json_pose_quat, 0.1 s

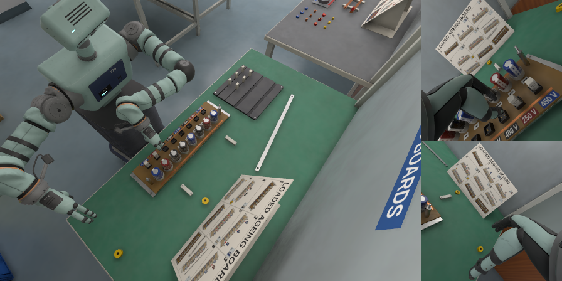R 500 -423 230, 0 0 -100, 100 0 0, 81, tips 13 -10 103, 18 89 104, 3 90 105. L 489 -117 89, 1 0 -100, -100 9 -1, 9, tips 12 -23 104, 13 -51 106, 6 -38 53. Base. Camera 892 -281 832, -28 37 -89, 84 55 -3
{"right": {"position": [0.500, -0.423, 0.230], "rotation": [0.002, -0.706, -0.708, 0.000], "gripper": 0.081, "thumb": [0.013, -0.010, 0.103], "index": [0.018, 0.089, 0.104], "middle": [0.003, 0.090, 0.105]}, "left": {"position": [0.489, -0.117, 0.089], "rotation": [0.002, -0.674, 0.739, -0.002], "gripper": 0.009, "thumb": [0.012, -0.023, 0.104], "index": [0.013, -0.051, 0.106], "middle": [0.006, -0.038, 0.053]}, "base": [0.000, 0.000, 0.000]}

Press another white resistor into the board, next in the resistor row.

{"right": {"position": [0.501, -0.421, 0.231]}, "left": {"position": [0.495, -0.054, 0.101], "rotation": [0.000, -0.674, 0.738, 0.000], "gripper": 0.014, "thumb": [0.012, -0.021, 0.104], "index": [0.012, -0.057, 0.106], "middle": [0.006, -0.038, 0.057]}, "base": [0.000, 0.000, -0.001]}
